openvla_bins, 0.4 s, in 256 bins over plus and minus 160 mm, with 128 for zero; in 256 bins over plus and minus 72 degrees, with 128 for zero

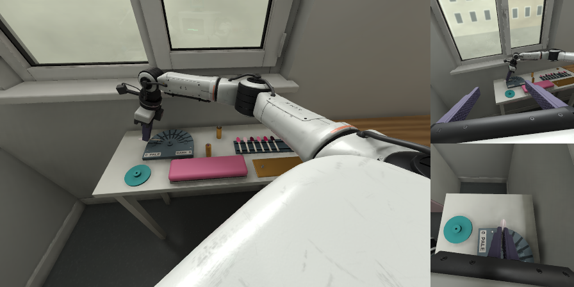R -289 -27 603, -39 64 66, 6 -70 71, 6. L -347 97 48, 4 -44 90, 100 2 -4, 128. Base. Head -40 45. Camera 469, 0 -71 -71

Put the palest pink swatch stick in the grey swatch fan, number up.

127 134 139 128 128 128 1 128 128 128 128 128 128 255 128 128 128 128 128
